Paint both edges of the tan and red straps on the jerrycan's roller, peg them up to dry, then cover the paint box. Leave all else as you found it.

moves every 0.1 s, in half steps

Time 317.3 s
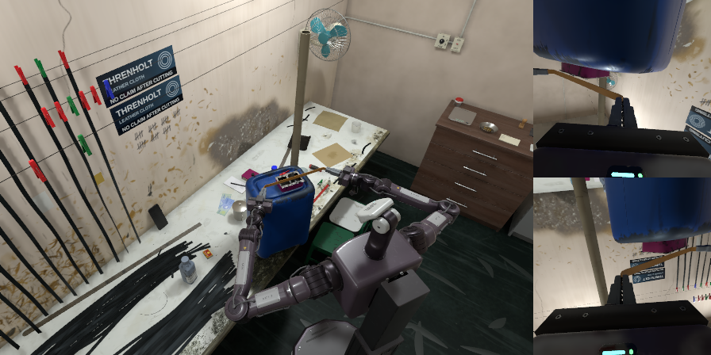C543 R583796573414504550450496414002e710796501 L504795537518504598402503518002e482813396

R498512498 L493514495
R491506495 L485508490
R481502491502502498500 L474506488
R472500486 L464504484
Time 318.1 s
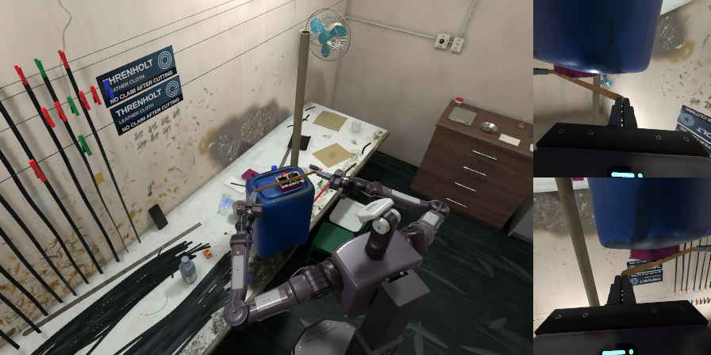C543 R570797567414504551449497414002e702803507 L491797531518504598402504517002e481806387

R449500474500502498500 L443502473e498462471
R451500474e460512526 L444502471
R451500474498502498500 L444502471
R449498476496502497500 L444504471
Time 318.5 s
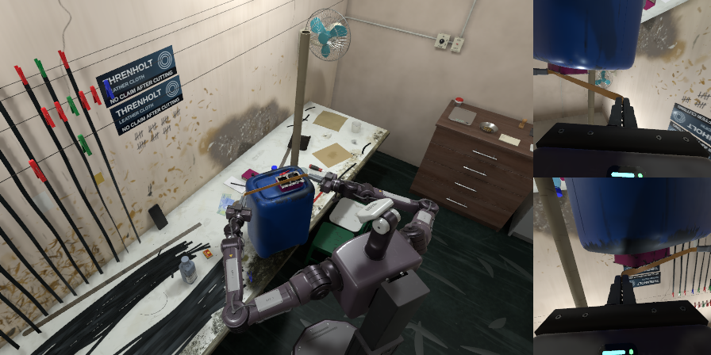C543 R558797562414505551449496414002e693806513 L479798525518505598402504518002e481798382

R449498476493502495500 L443502473
R451498478489502492500 L443502473
R459498480491502495500 L451502474
R470498483494502497500 L463504480
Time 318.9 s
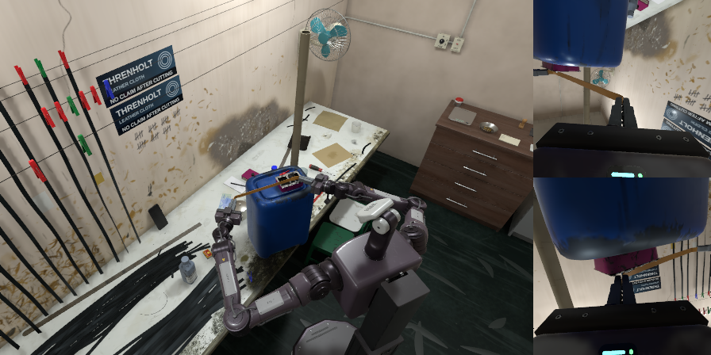C543 R547796557414512550449492414002e682808518 L468798520518504598402504518002e482799379

R481502489 L474502486502498500500
R491504495 L483502491
R504502501 L496504497
R515502506502502498500 L510502501
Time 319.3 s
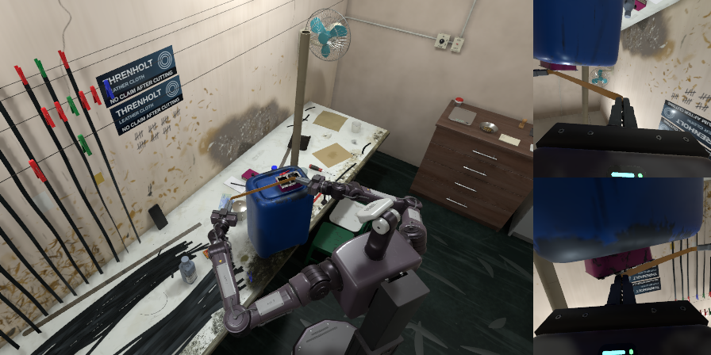C543 R544796556414513550449491415002e678809519 L465798519518504598402504517002e482800379

R528502512504502499500 L523502508
R540504516506502501500 L532504513
R551506522510500503500e550490479 L544504519e495488505
R559502525513500506500e558488474 L551502522e493484509
